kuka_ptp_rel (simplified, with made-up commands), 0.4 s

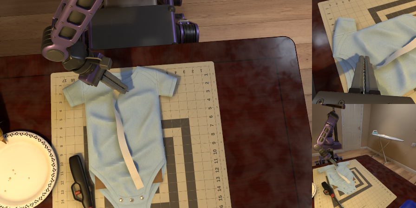R joints -11 50 -40 113 86 67 32, 503 -32 783, 28 54 -79, 89 -46 -1, 2. Torso joints 53. Camera 765 39 1736, -21 2 -98, 8 100 0

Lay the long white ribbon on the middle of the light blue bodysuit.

PTP_REL {A1 0.01, A2 0.04, A3 0.02, A4 0.04, A5 0.03, A6 -0.01, A7 -0.08}
GRIP(27.7)
